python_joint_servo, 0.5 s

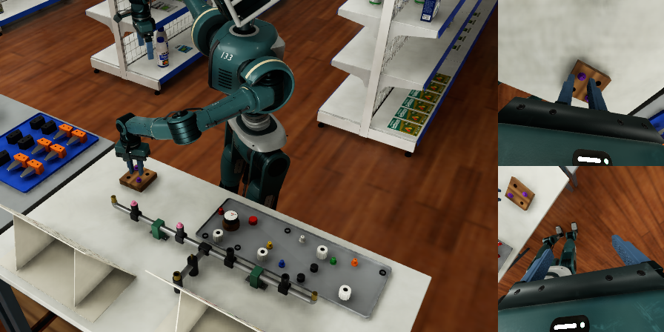R joints -11 113 36 128 -58 94 -131, 300 -297 1226, 0 0 -100, 0 -100 0, 110. L joints 86 13 -111 81 -90 68 -60, 471 25 931, -1 0 -100, 78 -63 -1, 25. Torso joints 505. Base. Camera 721 1441 2127, -34 -68 -65, -90 44 1
right.servo_j([-0.196, 1.972, 0.630, 2.241, -1.007, 1.632, -2.288])
right.gripper.move(0.110)
left.servo_j([1.503, 0.219, -1.937, 1.414, -1.569, 1.185, -1.045])
left.gripper.move(0.025)
torso.move(0.505)
base.move(0.000, 0.000, 0.000)

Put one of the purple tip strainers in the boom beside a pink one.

right.servo_j([-0.197, 1.969, 0.628, 2.243, -1.010, 1.630, -2.287])
left.servo_j([1.457, 0.170, -1.949, 1.367, -1.596, 1.157, -1.027])
torso.move(0.506)
